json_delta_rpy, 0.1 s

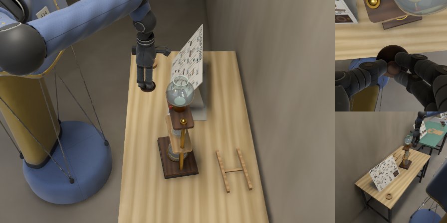R 624 -212 433, 0 1 -100, 8 -100 -1, 9, tips 0 -17 177, 15 15 178, -15 15 179. Base. Camera 924 -1182 1421, -15 64 -75, 97 23 1

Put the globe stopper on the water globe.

{"arm": {"position": {"x": 11.1, "y": -2.0, "z": 21.5}, "rotation": {"roll": -0.1, "pitch": 0.2, "yaw": -1.1}, "grip": 0.00}}
